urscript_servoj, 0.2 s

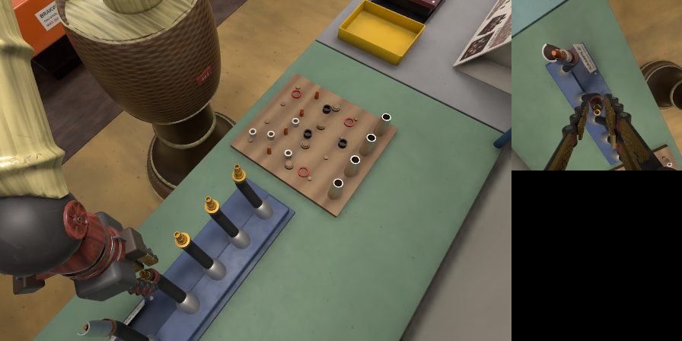R joints 45 31 23 75 0 51 -105, 502 -477 166, 0 0 -100, -87 50 0, 30. Torso joints 266. Camera 719 -423 711, -29 33 -90, 82 58 -5
servoj([0.7933, 0.5371, 0.4010, 1.3168, 0.0037, 0.8849, -1.8411])
rq_move(198)
set_torso([0.266])

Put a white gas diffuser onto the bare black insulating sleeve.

servoj([0.7940, 0.5234, 0.3949, 1.3205, 0.0037, 0.9007, -1.8417])
